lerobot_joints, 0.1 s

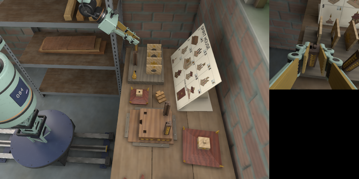R joints -41 50 126 44 -46 -4, 740 401 131, 75 0 -66, 0 -100 0, 23. Torso joints 202. Camera 812 -578 941, -5 59 -81, 100 6 -2
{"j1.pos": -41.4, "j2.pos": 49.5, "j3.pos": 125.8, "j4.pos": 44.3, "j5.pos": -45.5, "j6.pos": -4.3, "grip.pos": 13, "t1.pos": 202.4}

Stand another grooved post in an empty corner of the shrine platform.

{"j1.pos": -41.4, "j2.pos": 49.2, "j3.pos": 125.9, "j4.pos": 44.5, "j5.pos": -45.4, "j6.pos": -4.5, "grip.pos": 0, "t1.pos": 202.4}
